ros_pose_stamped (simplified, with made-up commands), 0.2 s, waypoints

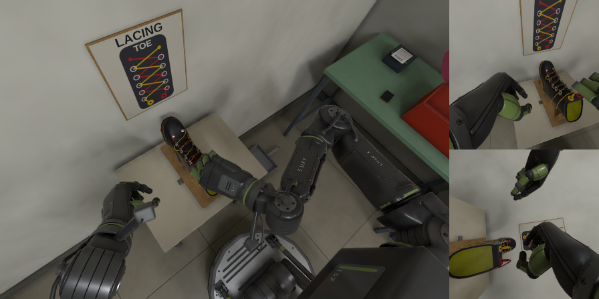R 459 17 273, 65 -29 -70, 64 71 30, 5, tips 18 32 106, 18 61 107, 6 43 74, -10 40 66, -21 39 59. L 479 171 270, -2 -53 -85, -100 -5 6, 5, tips 16 -32 124, 16 -62 125, 6 -43 74, -10 -41 66, -22 -39 59. Base. Camera 314 154 800, 27 -34 -90, -62 -78 11
right_pose: {position: {x: 0.4588, y: 0.0171, z: 0.2729}, orientation: {x: 0.383, y: 0.838, z: 0.004, w: 0.388}}
right_gripper: {position: 0.0050}
right_thumb: {thumb_x: 0.0177, thumb_y: 0.0323, thumb_z: 0.1065}
right_index: {index_x: 0.0180, index_y: 0.0613, index_z: 0.1074}
right_middle: {middle_x: 0.0061, middle_y: 0.0433, middle_z: 0.0743}
right_ring: {ring_x: -0.0095, ring_y: 0.0405, ring_z: 0.0663}
right_little: {little_x: -0.0213, little_y: 0.0393, little_z: 0.0594}
left_pose: {position: {x: 0.4786, y: 0.1713, z: 0.2702}, orientation: {x: 0.701, y: -0.659, z: 0.178, w: 0.209}}
left_gripper: {position: 0.0054}
left_thumb: {thumb_x: 0.0155, thumb_y: -0.0321, thumb_z: 0.1239}
left_index: {index_x: 0.0158, index_y: -0.0617, index_z: 0.1251}
left_middle: {middle_x: 0.0063, middle_y: -0.0432, middle_z: 0.0742}
left_ring: {ring_x: -0.0101, ring_y: -0.0405, ring_z: 0.0656}
left_little: {little_x: -0.0216, little_y: -0.0393, little_z: 0.0593}
base: {forward: 0.0000, left: 0.0000, turn_left: 0.000}

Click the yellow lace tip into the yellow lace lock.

right_pose: {position: {x: 0.4651, y: 0.0235, z: 0.2743}, orientation: {x: 0.435, y: 0.833, z: 0.045, w: 0.339}}
right_gripper: {position: 0.0053}
right_thumb: {thumb_x: 0.0178, thumb_y: 0.0325, thumb_z: 0.1060}
right_index: {index_x: 0.0182, index_y: 0.0612, index_z: 0.1076}
right_middle: {middle_x: 0.0060, middle_y: 0.0433, middle_z: 0.0741}
right_ring: {ring_x: -0.0095, ring_y: 0.0405, ring_z: 0.0664}
right_little: {little_x: -0.0209, little_y: 0.0393, little_z: 0.0588}
left_pose: {position: {x: 0.4724, y: 0.1953, z: 0.2662}, orientation: {x: 0.672, y: -0.665, z: 0.223, w: 0.238}}
left_gripper: {position: 0.0061}
left_thumb: {thumb_x: 0.0151, thumb_y: -0.0310, thumb_z: 0.1247}
left_index: {index_x: 0.0152, index_y: -0.0625, index_z: 0.1252}
left_middle: {middle_x: 0.0063, middle_y: -0.0433, middle_z: 0.0735}
left_ring: {ring_x: -0.0101, ring_y: -0.0406, ring_z: 0.0654}
left_little: {little_x: -0.0207, little_y: -0.0394, little_z: 0.0591}
base: {forward: 0.0001, left: 0.0000, turn_left: 0.000}
